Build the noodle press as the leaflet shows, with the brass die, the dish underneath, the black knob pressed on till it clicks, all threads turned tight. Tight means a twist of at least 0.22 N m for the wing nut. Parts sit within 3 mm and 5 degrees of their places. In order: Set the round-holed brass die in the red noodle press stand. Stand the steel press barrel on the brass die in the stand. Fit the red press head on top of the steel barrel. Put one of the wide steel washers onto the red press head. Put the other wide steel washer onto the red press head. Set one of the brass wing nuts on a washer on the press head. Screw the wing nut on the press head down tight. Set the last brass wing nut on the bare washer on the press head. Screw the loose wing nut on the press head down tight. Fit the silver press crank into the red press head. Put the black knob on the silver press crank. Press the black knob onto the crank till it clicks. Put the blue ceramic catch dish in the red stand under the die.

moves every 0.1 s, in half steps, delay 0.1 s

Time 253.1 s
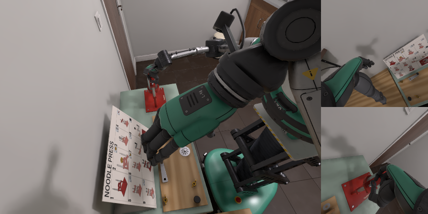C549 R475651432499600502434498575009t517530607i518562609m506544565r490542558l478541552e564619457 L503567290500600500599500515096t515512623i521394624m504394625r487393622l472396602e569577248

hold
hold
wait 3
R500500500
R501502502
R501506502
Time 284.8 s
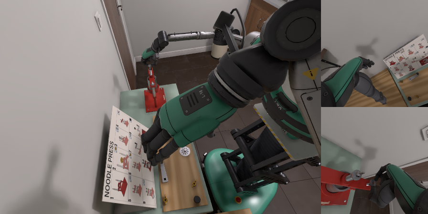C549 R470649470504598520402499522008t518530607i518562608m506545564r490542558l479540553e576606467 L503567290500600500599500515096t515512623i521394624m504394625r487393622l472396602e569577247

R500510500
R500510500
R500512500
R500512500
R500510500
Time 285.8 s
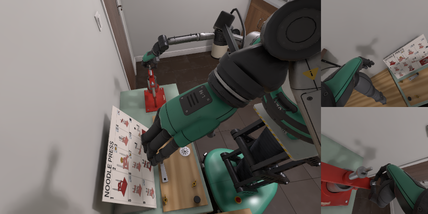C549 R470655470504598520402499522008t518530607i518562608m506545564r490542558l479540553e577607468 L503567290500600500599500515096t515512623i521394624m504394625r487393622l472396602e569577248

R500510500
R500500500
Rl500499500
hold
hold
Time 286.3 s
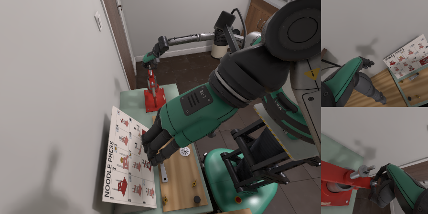C549 R470656470504598520402499522009t518530607i518562608m506545564r490542558l479540553e577607467 L503567290500600500599500515096t515512623i521394624m504394625r487393622l472396602e569577248

Rt500502499l500499501
hold
Ri501496498
Rt500501499i500498499
Rt500500499i499500500l500501499
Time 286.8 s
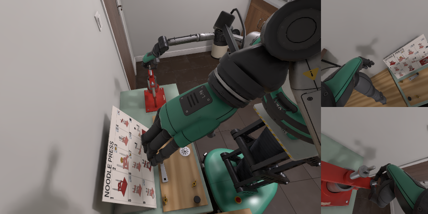C549 R470656470504598520402499522009t518530607i518562608m506545564r490542558l478538554e577607467 L503567290500600500599500515096t515512623i521394624m504394625r487393622l472396602e569577248

Rt500499500i500501500
Rt500498500i500502500
Rt500497500i500503500
Rt500496500i500504500
Rt499494500i499509500m500499504r500500502l501499502
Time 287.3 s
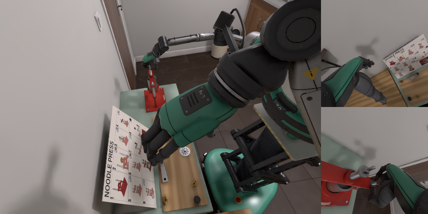C549 R470656470504598520402499522012t518527606i518564607m506545564r490542558l478539553e577607467 L503567290500600500599500515096t515512623i521394624m504394625r487393622l472396602e569577248

Ri498509500m500500506l501498503
Ri498507500m500500506r500497504l501500505
Ri500501500m500500505r500498504l500501503
R502496499i500498500m500499504r500498504l500500502
R502490499r500500502l500500502
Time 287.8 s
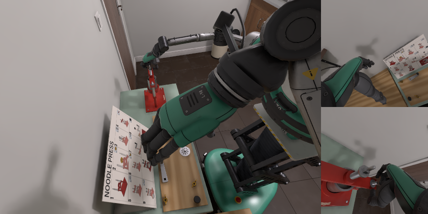C549 R470656471504598520402499522022t517522607i517574607m506544572r490540563l478539558e577607467 L503567290500600500599500515096t515512623i521394624m504394625r487393622l472396602e569577248

R500480500r500500502
R500468500
R500466500r500500502
R502470499
R500482500
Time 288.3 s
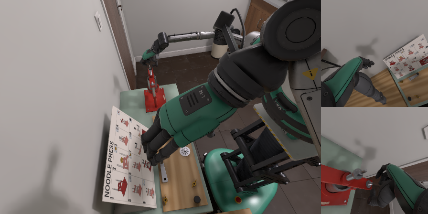C549 R470650470503598520402499522021t517522607i517572607m506543574r490540566l478539559e577606468 L503567290500600500599500515096t515512623i521394624m504394625r487393622l472396602e569577248

R500490500
R500498500
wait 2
Ri500500501
Rt501498505i499504507
Rt501488514i498515515
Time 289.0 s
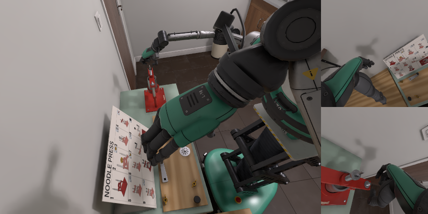C549 R470648470504598520402499522021t517522607i517572608m506543574r490540566l478539559e576605468 L503567290500600500599500515096t515512623i521394624m504394625r487393622l472396602e569577248

Rt500476517i498526515
Rt499471510i500524508
hold
Rt498491499i501506499
Rt498496499
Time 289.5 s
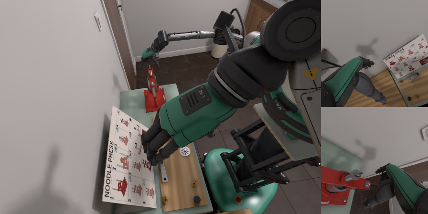C549 R470649470504598520402499522070t516489624i515604624m506543574r490540566l478539559e576605468 L503567290500600500599500515096t515512623i521394624m504394625r487393622l472396602e569577248

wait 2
R512492499t500503501i500497501
R528484497t501509501i500491501
R553472490t500511501i500488501
R573466479498498501500t500512500i500488500
R583466461t500511500i500489500
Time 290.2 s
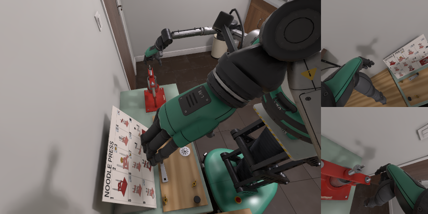C549 R477645469503598521402499522055t515498624i515593626m506543574r490540566l478539559e581601470 L503567290500600500599500515096t515512623i521394624m504394625r487393622l472396602e569577248

R585474444496496499500t500512500i500488500
R576486428t500513500i500489500
R567496418496496499500t500511500i500489500
R558502408496496499500t500510500i500490500
R553508405494496500500t500509500i500495500
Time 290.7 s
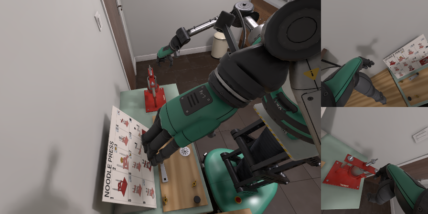C549 R496641453502598518402498519028t515517624i515575626m506543574r490540566l478539559e597585473 L503567290500600500599500515096t515512623i521394624m504394625r487393622l472396602e569577248

R546512401t500499500i500498500
R542516400496498499500t500503499i500492499m500500499r500501498l501501499
R535518398496496499500t500503500i500498500m500500501r500501500l501500500
R533522398496496499500t500504499i500497499m499500500
R529522397496496499500t500501500i500502500m500500501r500500501l500500501
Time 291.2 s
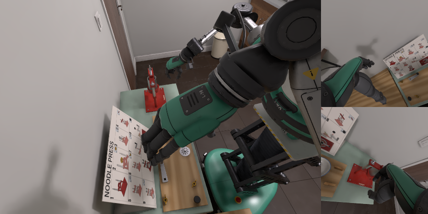C549 R507644428501599515401499516017t515523624i515568625m506543574r490541566l479539559e595586473 L503567290500600500599500515096t515512623i521394624m504394625r487393622l472396602e569577248

R527526398496496499500t500501500
R525526398496496499500
R525528398496496499500e430588469
R522528397496498501500e427590457
R520530395496498501500
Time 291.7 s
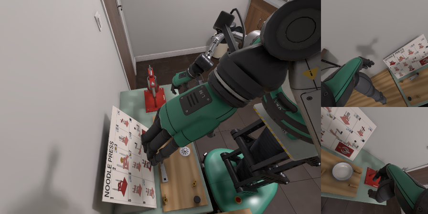C549 R513651402501599511401500513017t515525624i516569625m507543574r490540566l479539560e581604470 L503567290500600500599500515096t515512623i521394624m504394625r487393622l472396602e569577248

R517532394496496499500
R517534394496496499500
R516534396496496501500
R516536396
R514536399498496501500
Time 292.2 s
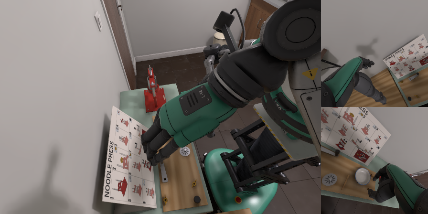C549 R517659376500600508401500510017t515525624i516569625m507543574r490540566l479539560e564626453 L503567290500600500599500515096t515512623i521394624m504394625r487393622l472396602e569577248

R514536397496496501500e461546415
R513536399496496499500e467536416
R513538399496496499500e473534414
R511538400496496501500e481532414
R511540400494496502500e486530415
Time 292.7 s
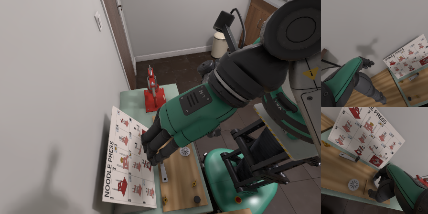C549 R520669350501600506400500507017t515525624i516569625m507543574r490540566l479539560e554638431 L503567290500600500599500515096t515512623i521394624m504394625r487393622l472396602e569577248

R509540400e490524416
R509544400496496499500
R507544401496496501500
R507548403494496502500
R506550407
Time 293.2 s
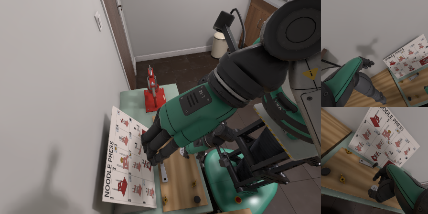C549 R522679325500600503400500505017t515525624i516569625m507543574r490540566l479539560e551644409 L503567290500600500599500515096t515512623i521394624m504394625r487393622l472396602e569577248

R505554412496498499500e510508427
R503554427496498501500
R502550446
R501538471
R499522488
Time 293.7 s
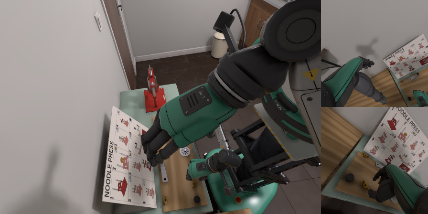C549 R523692306500600501400500503017t515525624i516569625m507543574r490540566l479539560e554646391 L503567290500600500599500515096t515512623i521394624m504394625r487393622l472396602e569577248

R499510498
hold
hold
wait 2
R500504500
R500512500500498500500
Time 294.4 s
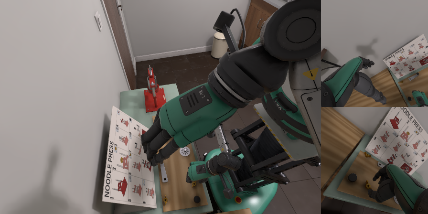C549 R523694305500600500400500503017t515525624i516569625m507543574r490540566l479539560e555647390 L503567290500600500599500515096t515512623i521394624m504394625r487393622l472396602e569577248

R499522498
R498530499500498500500
R499530498
R500524500
R500516500
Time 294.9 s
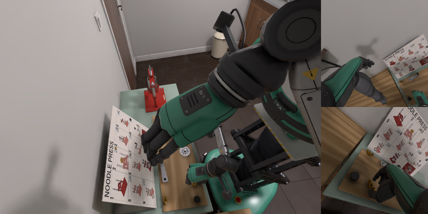C549 R523700305500600501400500502017t515525624i516569625m507543574r490540566l479539560e556648390 L503567290500600500599500515096t515512623i521394624m504394625r487393622l472396602e569577248

hold
R500504500
hold
R500500500
hold
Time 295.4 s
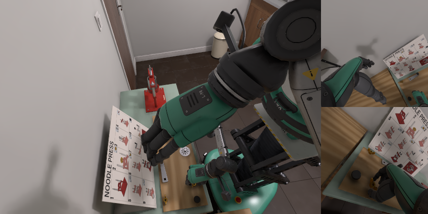C549 R523702305500600500400500502017t515525624i516569625m507543574r490540566l479539560e557649390 L503567290500600500599500515096t515512623i521394624m504394625r487393622l472396602e569577248

hold
Rt500504500i500496500
hold
Rt500504500i500496500
Rt500503500i500496500
Rt500503500i500496500
Rt500503500i500496500
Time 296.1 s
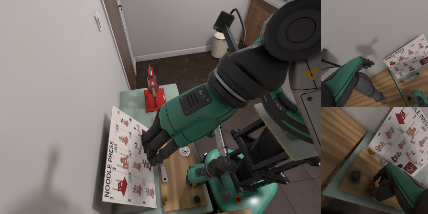C549 R523702305500600500400500502009t515529624i516564625m507543574r490540566l479539560e557649390 L503567290500600500599500515096t515512623i521394624m504394625r487393622l472396602e569577248

Rt499503500i500495500
Rt500504500i499500500
Rt500503499i500497499m500500499r500500499l500500499
Rt501506498i501493497m500500497r500500497l500500497
R500498500
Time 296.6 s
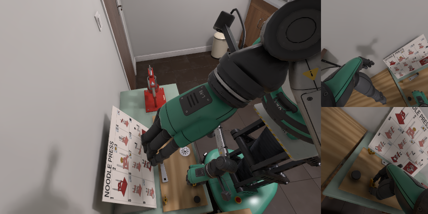C549 R523702305500600500400500502006t515532624i515561626m507543574r490540566l479539560e557649390 L503567290500600500599500515096t515512623i521394624m504394625r487393622l472396602e569577248

R500492500t500507498i501493498m500500497r500500497l501500497
R499478504t501507498m500500497r500500497
R495460514m500500497l501501498e483488515
R489444530m500500497r500500497l500500498
R480434551499504498500
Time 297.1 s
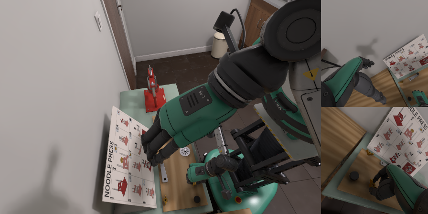C549 R522698306500600500400500502005t515532624i516560625m507544569r491540561l479540555e556648391 L503567290500600500599500515096t515512623i521394624m504394625r487393622l472396602e569577248

R473432571499508498500m500500497r499501498l500501498
R468436583500510500500
R466440590500510500500e484480573
R463444595502512499500m500501498r500501499l500501499e487476576
R464446597502512499500e491476575
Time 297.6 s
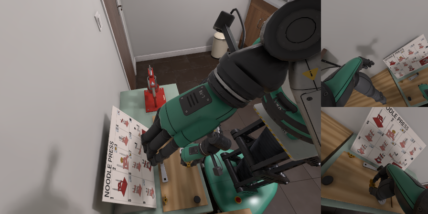C549 R516682323500600499400500508005t515532624i516560625m507544566r490541559l479541553e551644406 L503567290500600500599500515096t515512623i521394624m504394625r487393622l472396602e569577248

R464448597502512499500e497478573
R464450597500512500500e501476572
R462450599500512500500e505472573
R462452599502510499500e508470570
R464452597502510499500e512468567
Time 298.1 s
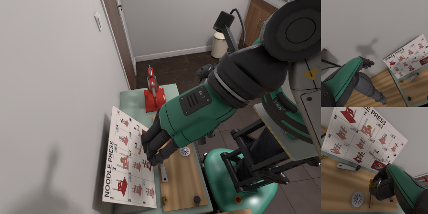C549 R507670347500600499402500518005t515532624i516560625m507545564r490542558l478542552e551638425 L503567290500600500599500515096t515512623i521394624m504394625r487393622l472396602e569577248

R464454597499512498500e513468565
R462454599499512498500e517466564
R461456601502512499500e521464563
R461454601502512499500
R463456601500512500500
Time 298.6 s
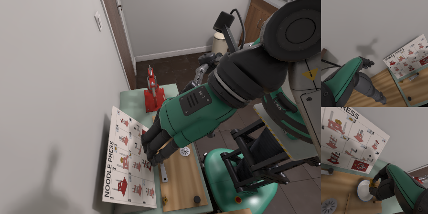C549 R497658372500600500404500527005t515532624i516560625m507545564r490542558l478542552e555630442 L503567290500600500599500515096t515512623i521394624m504394625r487393622l472396602e569577248

R462458599500512500500
R463460601500512500500
R463460601502510499500
R463462603502510501500
R461464601501512502500e524462535
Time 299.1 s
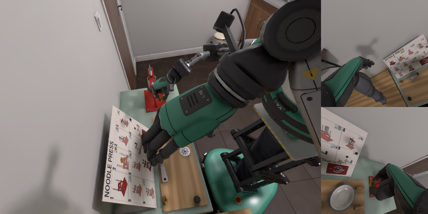C549 R488648398501600500407501537005t515532624i516560625m507545564r490542558l478542552e562621454 L503567290500600500599500515096t515512623i521394624m504394625r487393622l472396602e569577248

R461468601500512500500
R461474603500512500500
R466486596500508500500
R470500582501506502500
R478510558501504502500
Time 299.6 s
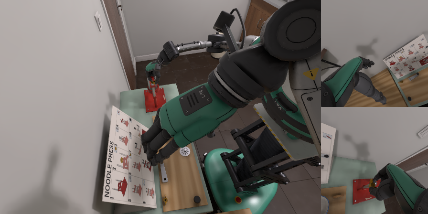C549 R478641423501600500411501545005t515532624i516560625m507545564r490542558l478542552e567613461 L503567290500600500599500515096t515512623i521394624m504394625r487393622l472396602e569577247

R489512530
R497510511
hold
hold
hold
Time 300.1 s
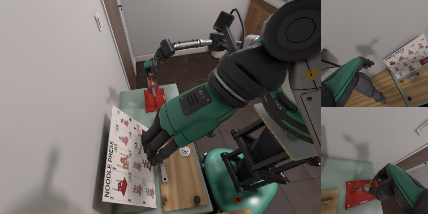C549 R475643431500600500412500547005t515532624i516560625m507545564r490542558l478542552e569613462 L503567290500600500599500515096t515512623i521394624m504394625r487393622l472396602e569577247

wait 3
R499500498
R499504498502500499500
R499508498
R500510500502500501500
R500510500502500501500
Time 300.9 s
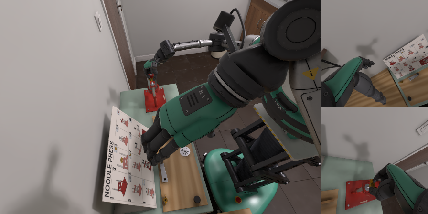C549 R475644431500600501412500547005t515532624i516560625m507545564r490542558l478542552e569613462 L503567290500600500599500515096t515512623i521394624m504394625r487393622l472396602e569577248

R500510500
R499510498
R500510500
R500510500
R500512500
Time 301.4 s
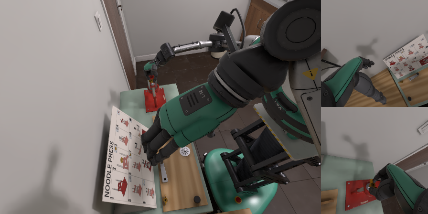C549 R475647431499600502412499547005t515532624i516560625m507545564r490542558l478542552e569614462 L503567290500600500599500515096t515512623i521394624m504394625r487393622l472396602e569577248

R500512500
R500510500
R500510500
R502508499t502507499r500501499
R501506498
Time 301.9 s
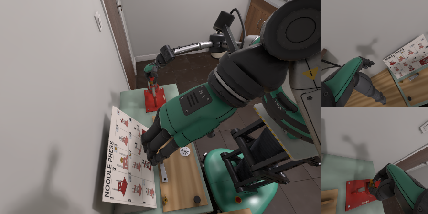C549 R475650431499600502412499547005t515532624i516560625m507545564r490542558l478542552e570614462 L503567290500600500599500515096t515512623i521394624m504394625r487393622l472396602e569577248

R500500500
hold
hold
R499500498
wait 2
Rt501504499i500496499
